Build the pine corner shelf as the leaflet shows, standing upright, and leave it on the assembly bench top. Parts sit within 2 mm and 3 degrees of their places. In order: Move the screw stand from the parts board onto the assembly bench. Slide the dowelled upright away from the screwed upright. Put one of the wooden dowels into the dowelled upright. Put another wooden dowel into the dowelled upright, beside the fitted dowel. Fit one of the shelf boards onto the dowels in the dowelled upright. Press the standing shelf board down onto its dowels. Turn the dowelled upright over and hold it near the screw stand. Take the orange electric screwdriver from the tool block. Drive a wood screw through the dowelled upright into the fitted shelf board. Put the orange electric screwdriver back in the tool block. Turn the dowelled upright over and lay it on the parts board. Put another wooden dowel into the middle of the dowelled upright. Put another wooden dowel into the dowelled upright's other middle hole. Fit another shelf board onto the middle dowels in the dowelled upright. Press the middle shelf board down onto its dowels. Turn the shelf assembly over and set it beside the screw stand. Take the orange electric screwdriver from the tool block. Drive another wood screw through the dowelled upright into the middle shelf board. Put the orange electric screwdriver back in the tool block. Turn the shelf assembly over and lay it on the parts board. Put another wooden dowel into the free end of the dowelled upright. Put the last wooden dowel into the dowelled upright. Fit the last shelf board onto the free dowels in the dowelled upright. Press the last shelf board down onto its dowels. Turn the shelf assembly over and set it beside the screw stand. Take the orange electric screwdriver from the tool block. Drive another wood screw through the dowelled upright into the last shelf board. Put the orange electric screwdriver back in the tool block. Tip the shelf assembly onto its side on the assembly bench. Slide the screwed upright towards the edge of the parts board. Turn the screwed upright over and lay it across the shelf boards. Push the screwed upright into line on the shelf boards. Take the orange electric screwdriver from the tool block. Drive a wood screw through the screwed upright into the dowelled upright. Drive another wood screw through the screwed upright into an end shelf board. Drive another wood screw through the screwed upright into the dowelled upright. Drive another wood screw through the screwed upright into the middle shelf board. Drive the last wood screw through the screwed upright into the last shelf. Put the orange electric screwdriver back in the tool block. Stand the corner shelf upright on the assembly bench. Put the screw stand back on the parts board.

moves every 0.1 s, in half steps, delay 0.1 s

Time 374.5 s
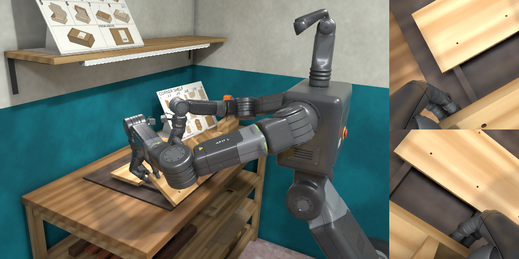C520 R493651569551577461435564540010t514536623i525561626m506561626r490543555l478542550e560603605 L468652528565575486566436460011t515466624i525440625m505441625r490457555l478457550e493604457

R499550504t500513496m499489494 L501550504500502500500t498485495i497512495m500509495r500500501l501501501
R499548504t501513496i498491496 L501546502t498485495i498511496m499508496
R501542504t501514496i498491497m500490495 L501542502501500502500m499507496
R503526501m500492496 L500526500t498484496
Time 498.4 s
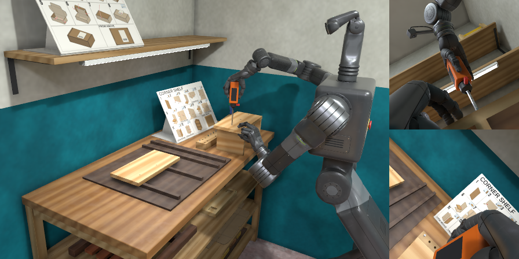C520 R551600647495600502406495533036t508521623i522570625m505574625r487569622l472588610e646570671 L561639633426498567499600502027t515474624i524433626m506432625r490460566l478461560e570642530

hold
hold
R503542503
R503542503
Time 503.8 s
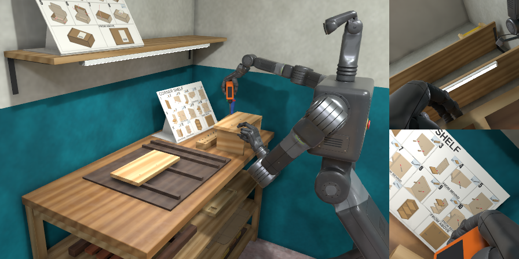C520 R555615726502600502413501549035t502522622i522569625m505575626r487569622l472588610e639576670 L560639633426498567499600501027t515474624i524433626m506432625r490460566l478461560e569642530

R490508491503530508500
R490510491503530508500
R491512492502524506500
R496518495501514504500
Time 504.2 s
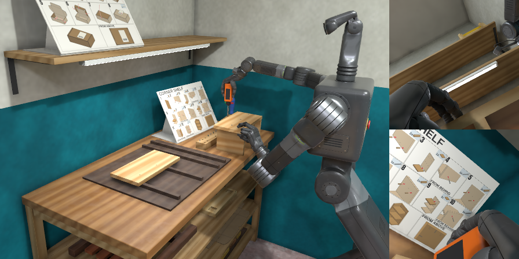C520 R552618725497600503426496567035t502522622i522569625m505575626r487569622l472588610e641577671 L560639633426498567499600501027t515474624i524433626m506432625r490460566l478461560e569642530

R498520494
R501510496t503524494i499487497m500489497r502496499
hold
hold
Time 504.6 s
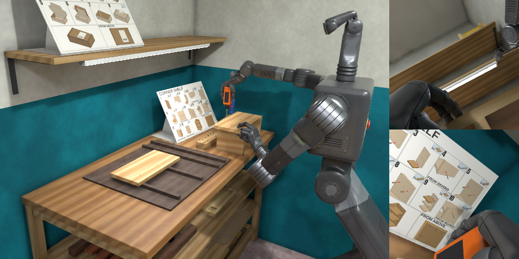C520 R552622725496600504430494571035t501522622i522569625m505575626r487569622l472588610e642579671 L560639633426498567499600501027t515474624i524433626m506432625r490460566l478461560e569642530

hold
hold
R503514497
R503534497500502500500
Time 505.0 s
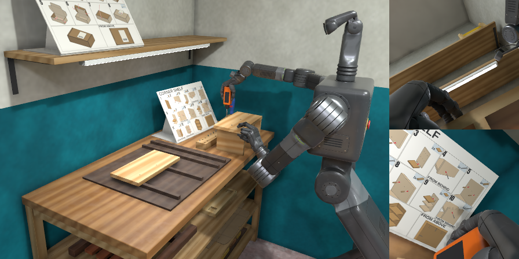C520 R552622724496600504430494571035t500522622i522568625m506575626r487569622l472588610e642579671 L560639633426498567499600501027t515474624i524433626m506432625r490460566l478461560e569642530

R503548497499502498500
R501544497
R501536497
R501526496
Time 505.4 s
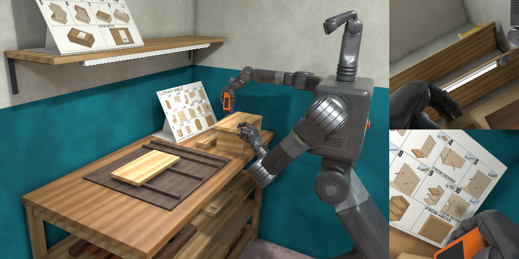C520 R552632725496600503431495572035t500522622i522568625m506575626r487569622l472588610e642583671 L560639633426498567499600501027t515474624i524433626m506432625r490460566l478461560e569642530

R501512496
hold
Rt506524494i499488496r501496499
hold
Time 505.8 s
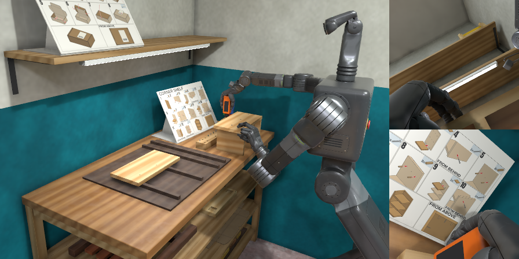C520 R552636725496600503431495572035t500522622i522568625m506575626r487569622l472588610e641584670 L560639633426498567499600501027t515474624i524433626m506432625r490460566l478461560e569642530

hold
hold
hold
R502492495
hold
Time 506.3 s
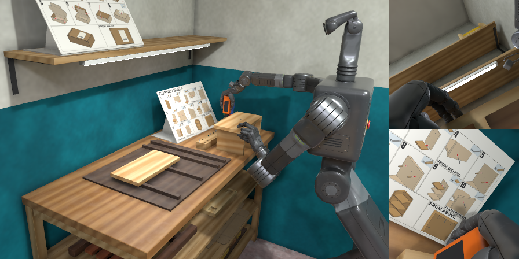C520 R552636725496600503431495572035t501522622i522569625m506575626r487569622l472588610e641584670 L560639633426498567499600501027t515474624i524433626m506432625r490460566l478461560e569642530

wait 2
R501496496t503512498i499494499m500494499r501498500
Rt500501500i500500501m500499500r500499500l500501500
Rt500499500i500501500m500501500r500501500
Rt500499500i500501500m500502500r500502500l500502499
Rt500498499i500502499r500503500l500502499
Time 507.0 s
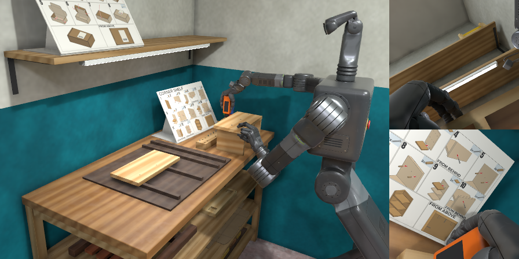C520 R552636724496600504431495572039t501520622i523571626m506577627r487570622l472589609e641584670 L560639633426498567499600501027t515474624i524433626m506432625r490460566l478461560e569642530

Rt500498500i500502500m500502500r500503500l500503499
Rt506491501i500510500m499508499r501510499l500507497
Rt510487502i499514500m498512499r501513499l500510496
Rt511490502m498508499r501513499
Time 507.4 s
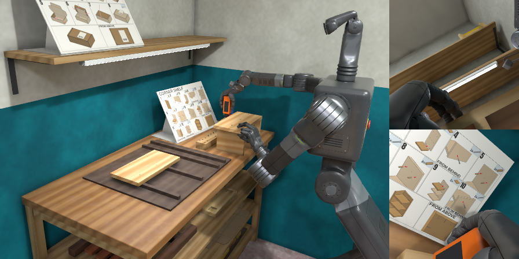C520 R552635724496600504431495572050t504515623i523577626m506582626r487577622l472594607e641584670 L560639633426498567499600501027t515474624i524433626m506432625r490460566l478461560e569642530

Rt508495501m499502500r500507500l500504498
Ri499502500m500498500l501500500
Rt503500500l501498501
Rl500497501
R501496497l500496502
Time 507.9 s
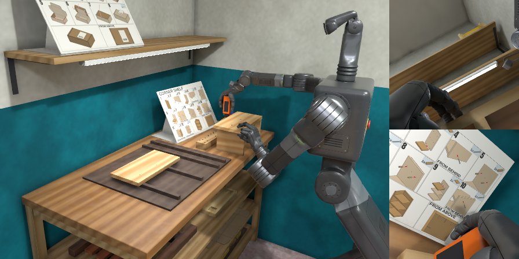C520 R552636724496600503431495572064t514507624i521586625m504587626r487587622l472599605e641584670 L560639633426498567499600501027t515474624i524433626m506432625r490460566l478461560e569642530

Rl500497501
R501494497l500497501
Rl500497501
Rl500496502
R501488497l500496502
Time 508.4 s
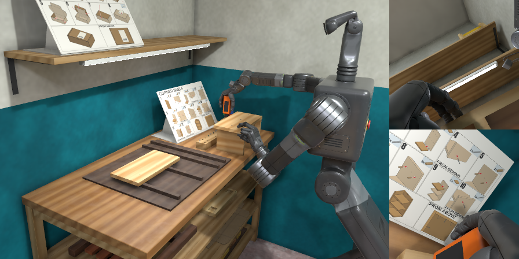C520 R552635724496600503431495572064t515507624i521586625m504586626r487587622l472593607e641584670 L560639633426498567499600501027t515474624i524433626m506432625r490460566l478461560e569642530

R501476497l500496502
R501460496
R501446496e501474502
R501432497
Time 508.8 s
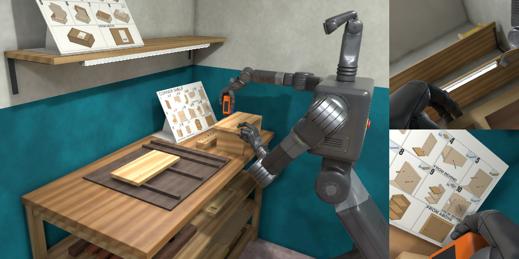C520 R552630724496600503431495572064t515507624i521586625m504586626r487587622l472589609e642583670 L560639633426498567499600501027t515474624i524433626m506432625r490460566l478461560e569642530

R501424497
R501424497
R501430497
R501450496
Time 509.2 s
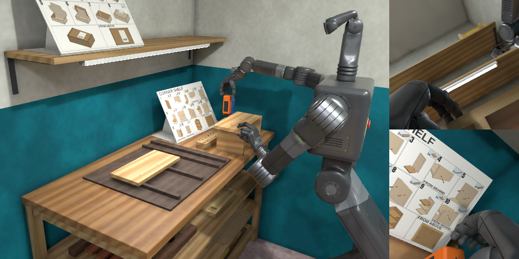C520 R552615725496600503431495572064t515507624i521586625m504586626r487587622l472589609e641577671 L560639633426498567499600501027t515474624i524433626m506432625r490460566l478461560e569642530

R501474496
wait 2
R501496497
hold
Rt500498501i500503501m500501500r500499500
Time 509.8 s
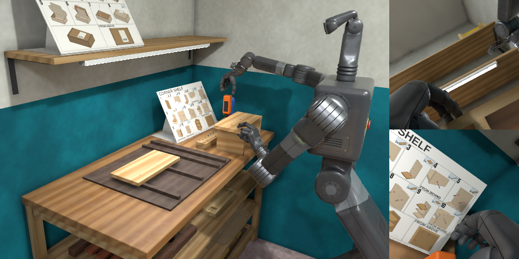C520 R552611724496600503431495572064t515507624i521586625m504586626r487587622l472589609e641574670 L560639633426498567499600501027t515474624i524433626m506432625r490460566l478461560e569642530

Rt500492501i501510501m500506500r500484496l501492501
Rt500486500i502515500m501513500r501461478l505468496
Rt500484498i503515498m502517500r502458459l507451474
Rt500488498m502514500r503470454l505460454
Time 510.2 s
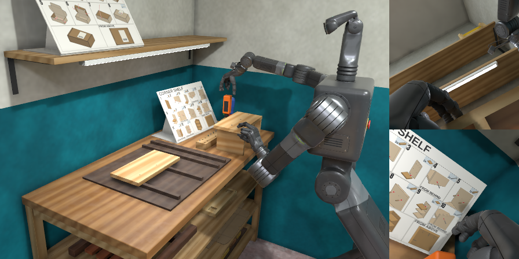C520 R552611724496600503431495572086t515497625i522599626m505595626r487558609l475567609e641574671 L560639633426498567499600501027t515474624i524433626m506432625r490460566l478461560e569642530

Rm501508499r502490469l502483457
Ri500503499l500500475
Rr500500496l501501494
R501494497t500502501i500498500m500497500r500500496l501501497 L502498495t500503500i500497500m500497500
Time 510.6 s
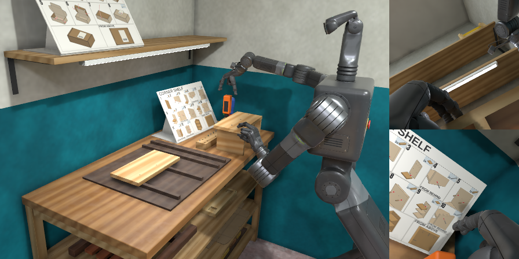C520 R552611724496600503431495572096t515488623i524604625m506606625r490540570l478539562e641574671 L560639633426498567499600501027t515474624i524433626m506432625r490460566l478461560e569642530

R501482497t500508501i500491500m500492500 L519498481t500506500i500494500m500495500
R500468494500498500500t500513501i500488500m500487500 L536498464m500495500
R499460484501494502500t500514501i500488500m500488500 L550494453498498494500e520526459
R498460471501490502500i500487500m500488500 L545486453494498489500e527530455
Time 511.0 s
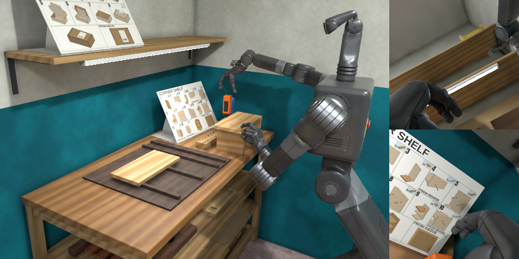C520 R552607724496600503430495571084t514496624i524594625m506596625r490540567l479539560e640573670 L565639629426499567499600501037t515479624i524427626m506427625r490460566l478461560e570643527

R499472454498488501500i500486500m500488500 L531474462491498480500
R498488439498486501500t500502498i500487500m500488500 L509466476488496472500
R496502434499486503500t500507499i500490500m500488500 L488464485485496469500
R496510434499486503500t500510500i500495500m500493500 L475466489485496469500
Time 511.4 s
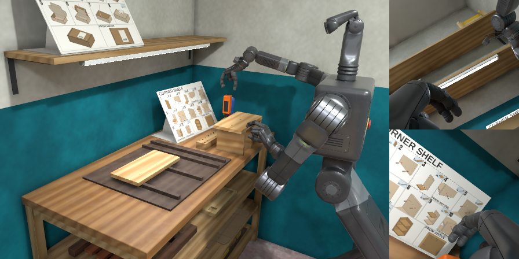C520 R551603714495600502424495564059t515505625i524578625m506581625r490540567l479539560e644572671 L570635622426516565516598494038t515480624i524427626m506427626r490460566l478461560e574648518

R496516434499486503500t500511500i500497500m500495500e527506504 L466470495487496468500e491498499
R496520432499484503500t500501500i500500501m500499500e524504502 L463476498487496468500e490494508
R496520434499484503500t501513498i499492499m500492498r500501498l500500499 L461478498485496469500e495496510
R497522436498486501500t500501500i500499500m500498500r500501500l500499500 L462480500485496469500e500496513
